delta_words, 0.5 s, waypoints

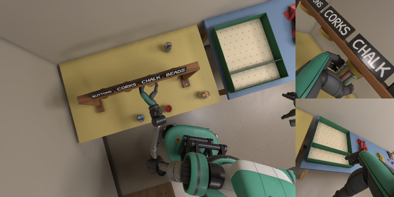R 694 895 21, 0 100 0, 14 0 99, 96, tips 15 -12 123, 21 106 124, 4 106 125, -13 107 122, -28 104 102. L 9 963 161, 28 18 94, 96 2 -29, 49, tips 16 -17 124, 21 -80 126, 4 -81 125, -13 -81 122, -28 -77 109. Base. Camera 1247, -1 100 7, 100 1 0

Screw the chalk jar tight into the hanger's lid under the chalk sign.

R right 0 L down 2 away 1 ccw 33 close 14t499490499i499507499m500503499r500503499l500500500 B500500500
